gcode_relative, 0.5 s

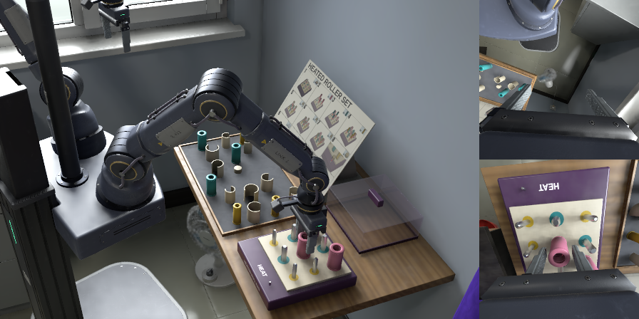R 353 -555 94, 0 0 -100, 30 95 0, 50. L 282 256 370, 0 0 -100, 0 100 0, 110. Base. Camera -458 -1268 1161, 51 62 -60, 78 -62 2

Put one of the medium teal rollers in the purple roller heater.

T1 G91 G1 X-3.2 Y49.0 Z48.1
T2 G91 G1 X-0.3 Y0.3 Z0.0
